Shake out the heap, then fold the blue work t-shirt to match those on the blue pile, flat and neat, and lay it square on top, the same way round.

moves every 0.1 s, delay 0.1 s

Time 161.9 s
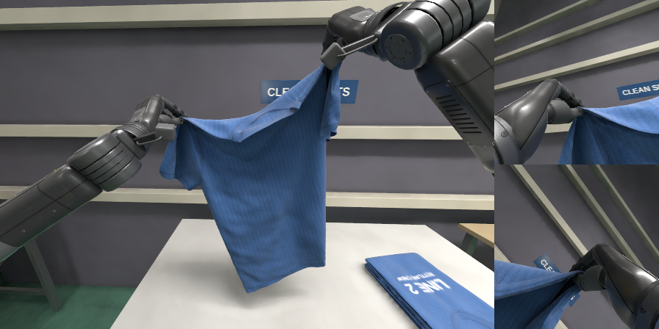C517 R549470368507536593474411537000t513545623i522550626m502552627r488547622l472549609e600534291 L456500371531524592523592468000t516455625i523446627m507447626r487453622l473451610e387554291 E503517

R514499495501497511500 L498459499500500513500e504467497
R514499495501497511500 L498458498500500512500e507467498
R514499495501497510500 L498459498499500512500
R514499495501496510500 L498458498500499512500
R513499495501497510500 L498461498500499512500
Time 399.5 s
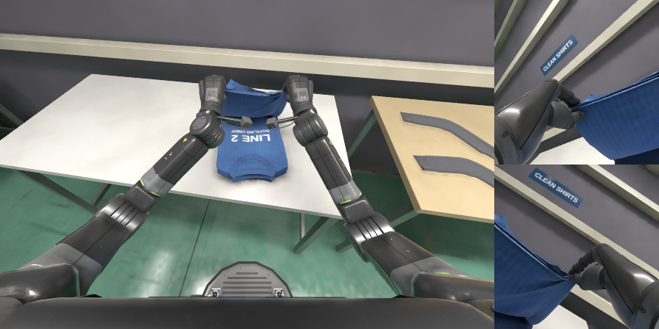C552 R535586396492551585498414551000t515541625i522551626m509554627r488547622l473549609e576615280 L479584393503552586501586448002t515462624i521444627m506447627r487453622l473451609e422607289 E500552

R500508487502500501500 L500508486
R500504492 L500504491501499500500
R500501496501500500500
hold
L500499500
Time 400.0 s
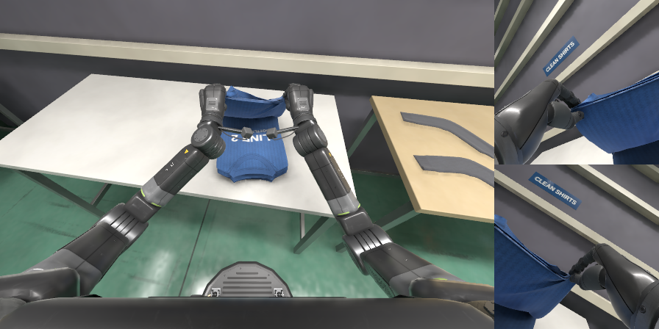C552 R535589393492550586499413550000t515541625i522551626m509554627r488547622l473549609e575618276 L479587390502550587502587450002t515462624i521444627m506447627r487453622l473451609e422610286 E500552

hold
hold
R499498500
L500499500
R499499500 L500499500
hold
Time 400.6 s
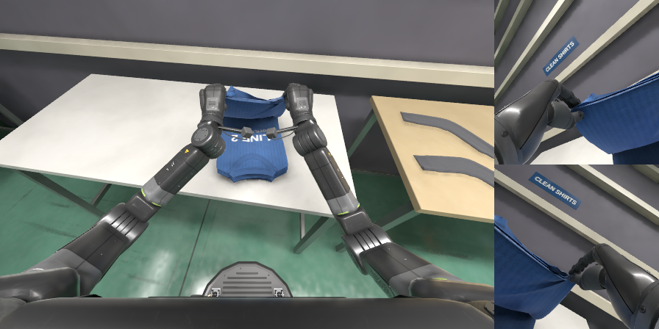C552 R534589393492550586499413550000t515541625i522551626m509554627r488547622l473549609e574618276 L479587390502550587501587450002t515462624i521444627m506447627r487453622l473451609e422610286 E500552

hold
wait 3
R500503495 L500503494501500500500
R500507490 L500508490
R500509488501500500500 L499510488
R500509488 L499510488501500500500
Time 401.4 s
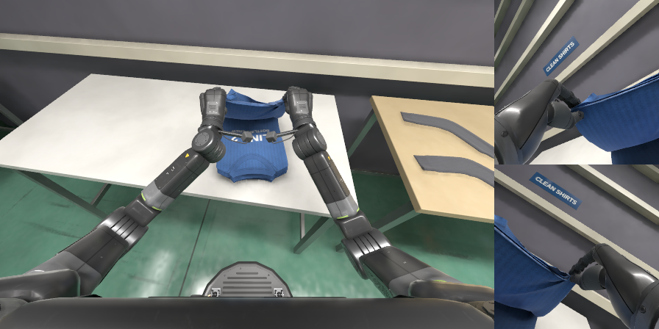C552 R534592390492549587499413549000t515541625i522551626m509554627r488547622l473549609e574620273 L479590387502549587501587451002t515462624i521444627m506447627r487453622l473451609e422612283 E500552

R499510489501500500500 L500510488e496505490
R499509489 L500510489501500500500e495504491
R500510489501500500500 L499510489501500500500
R500510489 L500511488
R500509489501500500500 L500509488501500500500
